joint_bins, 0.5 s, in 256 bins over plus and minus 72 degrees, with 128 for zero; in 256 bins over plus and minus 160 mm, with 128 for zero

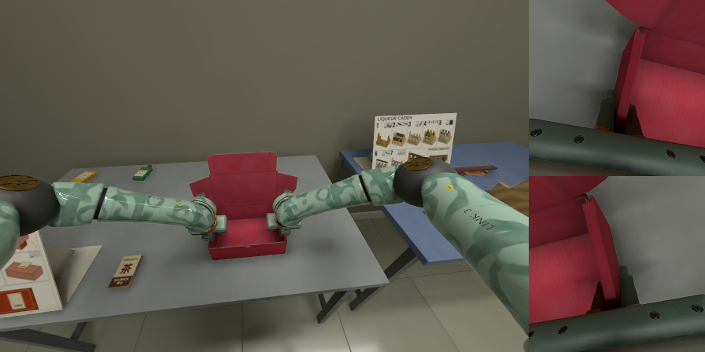R joints 90 19 -123 89 76 -60 105, 521 -103 21, 33 1 -94, -1 -100 -1, 10. L joints 93 24 -125 93 74 -59 104, 522 137 32, 34 0 -94, 0 -100 0, 9. Torso joints 337. Base. Camera 147 -8 603, 76 -7 -64, -9 -100 0

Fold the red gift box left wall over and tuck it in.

128 128 128 128 128 128 128 21 126 127 128 125 127 130 126 21 128 128 128 128
